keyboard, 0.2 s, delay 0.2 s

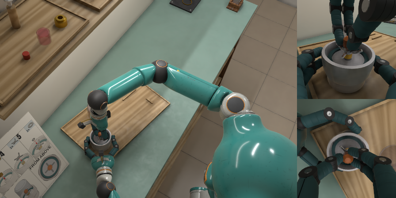R -88 1229 673, 1 100 -3, -52 3 85, 9, tips 0 -13 145, 12 10 146, -12 14 146. L -89 1268 667, -17 16 97, 98 -1 18, 84, tips 0 53 145, 12 -48 147, -12 -48 147. Base. Camera 1321, 7 82 57, 100 -9 0

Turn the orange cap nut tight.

R> a1 w1 e23 x9 L> x14
